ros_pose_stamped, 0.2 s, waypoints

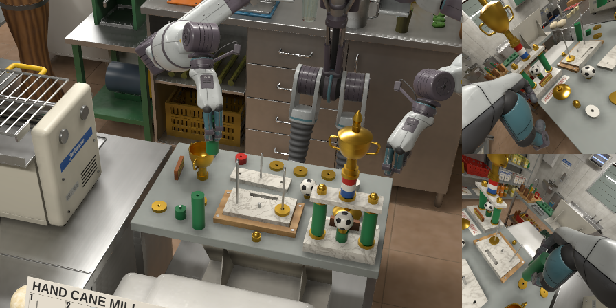R 678 -230 236, 0 -1 -100, 93 36 0, 25, tips 22 34 153, 34 81 154, 9 77 154. L 576 271 135, -1 0 -100, -94 34 1, 28, tips 24 -24 133, 25 -92 135, 9 -54 92. Base. Camera 2157 236 1273, -78 -22 -58, -27 96 0
right_pose: {position: {x: 0.6781, y: -0.2297, z: 0.2363}, orientation: {x: 0.567, y: 0.824, z: -0.004, w: 0.005}}
right_gripper: {position: 0.0250}
right_thumb: {thumb_x: 0.0218, thumb_y: 0.0336, thumb_z: 0.1530}
right_index: {index_x: 0.0337, index_y: 0.0808, index_z: 0.1544}
right_middle: {middle_x: 0.0093, middle_y: 0.0773, middle_z: 0.1544}
left_pose: {position: {x: 0.5762, y: 0.2713, z: 0.1347}, orientation: {x: 0.574, y: -0.819, z: -0.003, w: 0.003}}
left_gripper: {position: 0.0284}
left_thumb: {thumb_x: 0.0240, thumb_y: -0.0243, thumb_z: 0.1331}
left_index: {index_x: 0.0249, index_y: -0.0919, index_z: 0.1353}
left_middle: {middle_x: 0.0086, middle_y: -0.0544, middle_z: 0.0925}
base: {forward: 0.0000, left: 0.0000, turn_left: 0.000}

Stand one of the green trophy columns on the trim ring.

right_pose: {position: {x: 0.6819, y: -0.1794, z: 0.2573}, orientation: {x: 0.566, y: 0.824, z: -0.003, w: 0.004}}
right_gripper: {position: 0.0100}
right_thumb: {thumb_x: 0.0227, thumb_y: 0.0488, thumb_z: 0.1491}
right_index: {index_x: 0.0326, index_y: 0.0734, index_z: 0.1525}
right_middle: {middle_x: 0.0089, middle_y: 0.0698, middle_z: 0.1515}
left_pose: {position: {x: 0.5763, y: 0.2714, z: 0.1348}, orientation: {x: 0.574, y: -0.819, z: -0.002, w: 0.003}}
left_gripper: {position: 0.0281}
left_index: {index_x: 0.0249, index_y: -0.0919, index_z: 0.1352}
left_middle: {middle_x: 0.0086, middle_y: -0.0545, middle_z: 0.0924}
base: {forward: 0.0000, left: 0.0002, turn_left: 0.000}
